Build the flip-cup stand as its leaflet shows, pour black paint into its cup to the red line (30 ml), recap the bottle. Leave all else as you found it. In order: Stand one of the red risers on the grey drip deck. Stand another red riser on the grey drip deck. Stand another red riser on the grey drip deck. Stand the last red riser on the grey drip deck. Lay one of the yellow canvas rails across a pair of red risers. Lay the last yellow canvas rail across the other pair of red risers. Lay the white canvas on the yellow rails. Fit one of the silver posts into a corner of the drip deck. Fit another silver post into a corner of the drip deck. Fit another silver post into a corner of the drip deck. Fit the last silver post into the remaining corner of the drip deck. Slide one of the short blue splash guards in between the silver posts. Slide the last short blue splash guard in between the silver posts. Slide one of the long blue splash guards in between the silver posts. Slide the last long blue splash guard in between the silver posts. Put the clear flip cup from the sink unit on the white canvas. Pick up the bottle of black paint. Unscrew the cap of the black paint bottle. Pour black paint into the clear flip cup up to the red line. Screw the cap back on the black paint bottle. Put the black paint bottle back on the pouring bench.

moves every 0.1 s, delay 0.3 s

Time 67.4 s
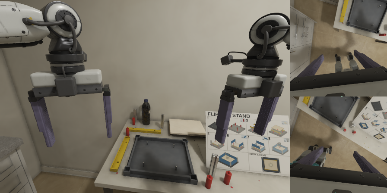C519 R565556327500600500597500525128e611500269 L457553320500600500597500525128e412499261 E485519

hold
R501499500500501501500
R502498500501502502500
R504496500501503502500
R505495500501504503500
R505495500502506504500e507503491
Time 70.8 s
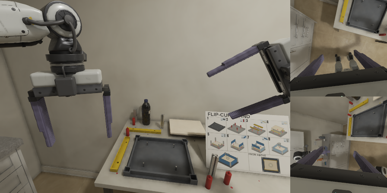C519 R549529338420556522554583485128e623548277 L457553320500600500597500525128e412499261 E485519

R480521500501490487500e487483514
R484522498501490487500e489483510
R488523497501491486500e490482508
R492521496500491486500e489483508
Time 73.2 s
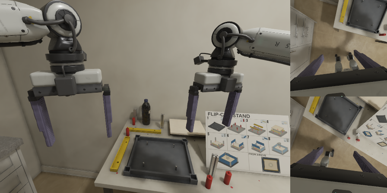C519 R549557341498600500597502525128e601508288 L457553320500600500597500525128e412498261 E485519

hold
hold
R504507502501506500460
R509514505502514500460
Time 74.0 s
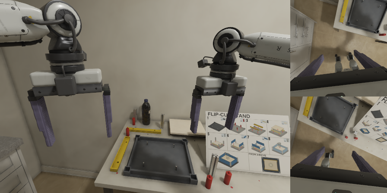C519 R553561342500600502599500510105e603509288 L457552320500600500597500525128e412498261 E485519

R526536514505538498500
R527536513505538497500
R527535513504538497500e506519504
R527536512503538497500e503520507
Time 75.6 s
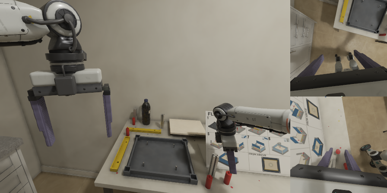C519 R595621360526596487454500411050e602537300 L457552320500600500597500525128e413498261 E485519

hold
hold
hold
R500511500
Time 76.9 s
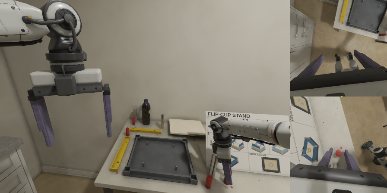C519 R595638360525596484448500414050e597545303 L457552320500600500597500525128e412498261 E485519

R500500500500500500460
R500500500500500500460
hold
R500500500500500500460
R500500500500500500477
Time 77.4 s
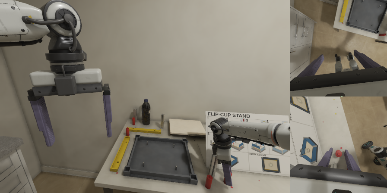C519 R595638360525596485448500414050e597546303 L457552320500600500597500525128e412498261 E485519

hold
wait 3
R499490500
R499478500500498500500
R500463500500492500500
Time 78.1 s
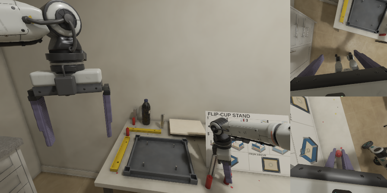C519 R595638360525596485448500414023e597546303 L457552320500600500597500525128e412498261 E485519

R501452501500486500500
R501444502500481500500e513472487
R499441502499477499500
R489442504499473499500
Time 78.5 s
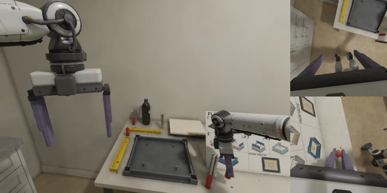C519 R595626360526596488456500410023e600541301 L457552320500600500597500525128e412498261 E485519

R477448508499470500500
R462464513499468500500
R448483517500469499500
R442499518500472499500
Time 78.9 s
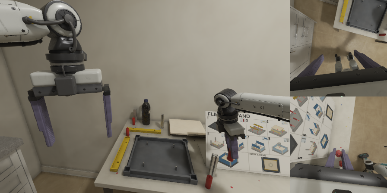C519 R592601362529596498492501400023e605530296 L457553320500600500597500525128e412498261 E485519

R441509518500475500500e469497518
R441516518500476501500
R442520517500476501500
R448530515500474501500
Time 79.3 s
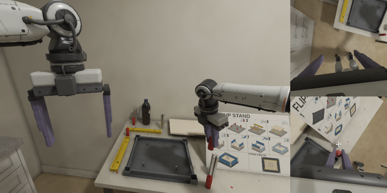C519 R570595369529595511537499407023e597525300 L457553320500600500597500525128e413498261 E485519

R456538513501473501500
R471541510501476501500
R484539506501480501500
R493529503500486501500
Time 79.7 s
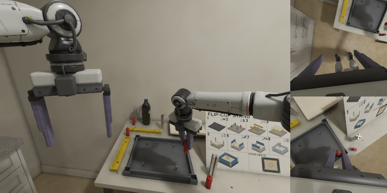C519 R546606376522595520569499428023e583528308 L457553320500600500597500525128e413498261 E485519

R498518501500492501500
R500508500
R501503500500499500500
R501500500
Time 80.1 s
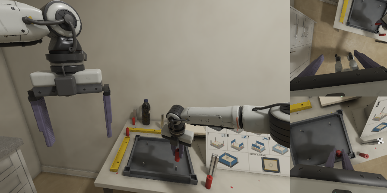C519 R539621378516596525586500448023e580536310 L457553320500600500597500525128e412498261 E485519

hold
hold
R500500500
hold
hold
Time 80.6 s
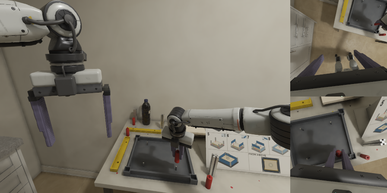C519 R539622378515596526587500450023e580537310 L457553320500600500597500525128e412498261 E485519

R500501500
R500504500
R500505500
R500506501501500500500
R500505501
R500505500
R500505500
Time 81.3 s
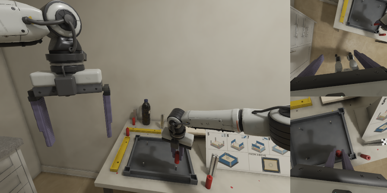C519 R539624378515595526587500450023e580538310 L457553320500600500597500525128e412498261 E485519

R500506500
R500506500
R500506500501500499500
R500505501
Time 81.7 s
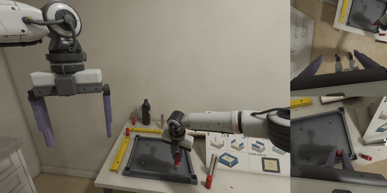C519 R539626378515595526587500450023e580539310 L457553320500600500597500525128e412498261 E485519

R500505501
R500505500
R500506500
R499506500
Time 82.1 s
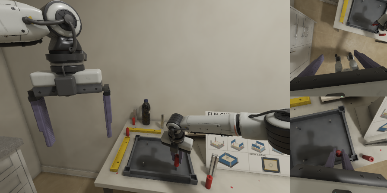C519 R539629379516595527586500450023e579540311 L457553320500600500597500525128e412498261 E485519

R500506500
R500505499
R500505500
R500505500
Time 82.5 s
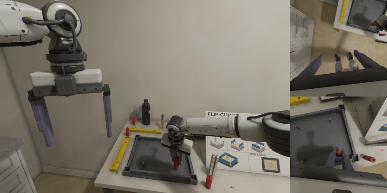C519 R539631379516595527587500450023e579541311 L457553320500600500597500525128e412498261 E485519

R500506500
R500506500e497500501
R500505500
R500505500
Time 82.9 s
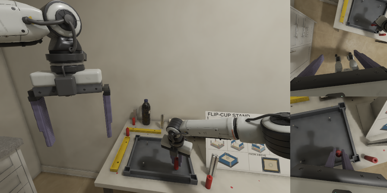C519 R539634379516595527587500450023e578543311 L457553320500600500597500525128e412498261 E485519

R500506500
R500506500
hold
hold
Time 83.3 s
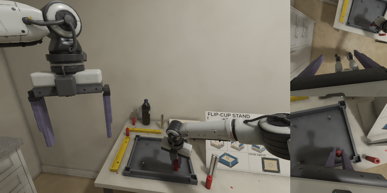C519 R539636379516595527587500450023e578543311 L457553320500600500597500525128e412499261 E485519

hold
R500502500499500500527
hold
R500502500500500500500
hold
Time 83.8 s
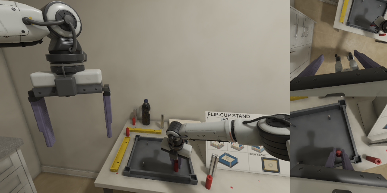C519 R539637379516595527587500450023e577544312 L457553320500600500597500525128e412499261 E485519

hold
hold
R500495500
R500486500
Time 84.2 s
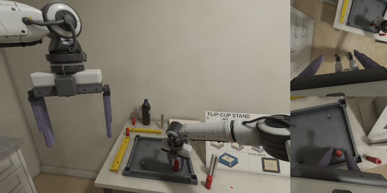C519 R539638379516595527587500450050e577544312 L457553320500600500597500525128e412499261 E485519

R501473500501502500500
R503460499502504499500
R513458493505509496500
R531468481508515493500
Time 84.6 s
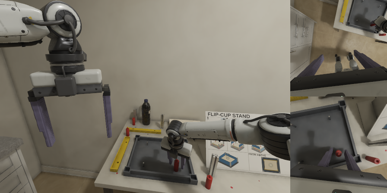C519 R539635379516595527587500450050e578543311 L457553320500600500597500525128e412499261 E485519

R546484472509518492500
R551499468508517493500
R549508469506514493500
R542510473504511494500e524508488
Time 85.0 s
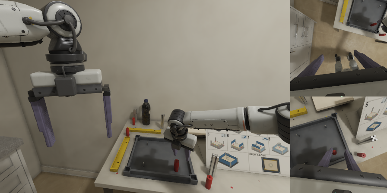C519 R546619375525592532579500439050e584534308 L457553320500600500597500525128e413499261 E485519

R531508479503509495500e518510491
R521506486502506496500
R511503492501503497500
R504502496
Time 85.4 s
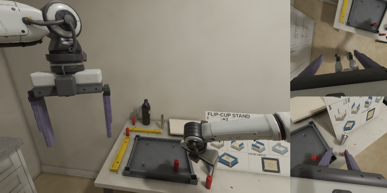C519 R566620362540585534564501423050e597533302 L457553320500600500597500525128e412499261 E485519

R501501499500501500500
hold
hold
hold
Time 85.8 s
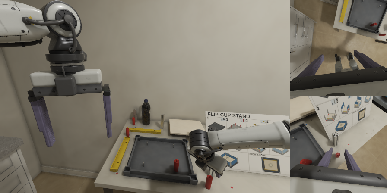C519 R572622357545583534560500420050e600535300 L457553320500600500597500525128e412499261 E485519

R500510500
R501522500
R501529500500499499500
R500529500e495521505
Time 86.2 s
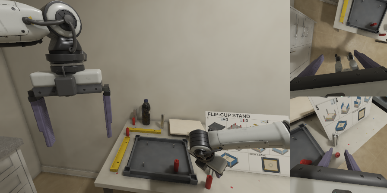C519 R572622357545583533559500419050e600535300 L457553320500600500597500525128e412499261 E485519

R499524500500500500500
R500517500
R500508500
R500503500
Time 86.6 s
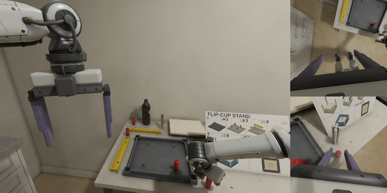C519 R572635357546582533559499420050e598542302 L457553320500600500597500525128e412499261 E485519

hold
R500500500500500500460
R500500500500500500460
R499500500500500500460
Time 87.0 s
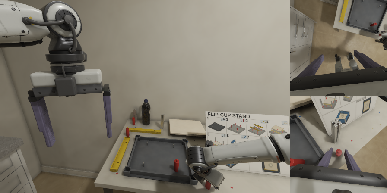C519 R572638357546582533559500419050e598544303 L457553320500600500597500525128e412499261 E485519

R500500500500500500460
R500500500500500500474
hold
hold
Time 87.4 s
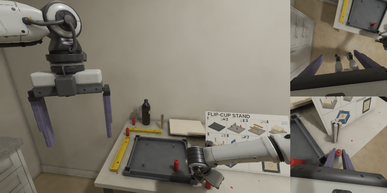C519 R572638357546582533559500419023e597544303 L457553320500600500597500525128e412499261 E485519

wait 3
R500488499
R500475499500499500500
R499460501500495500500
R496450503499491500500
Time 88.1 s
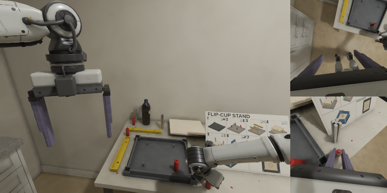C519 R572638357546582533559499419023e597544303 L457553320500600500597500525128e412499261 E485519

R487444506499487500500
R474447511500483500500
R457464517500482500500
R444485522500483500500e467488519
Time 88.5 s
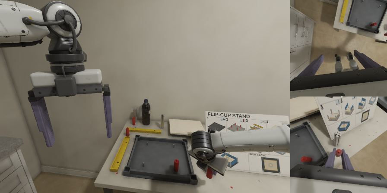C519 R570619358542583538567500426023e603538299 L457553320500600500597500525128e412499261 E485519

R438501524500485500500
R437508524501486500500
R437512523501486501500
R437513523501486501500
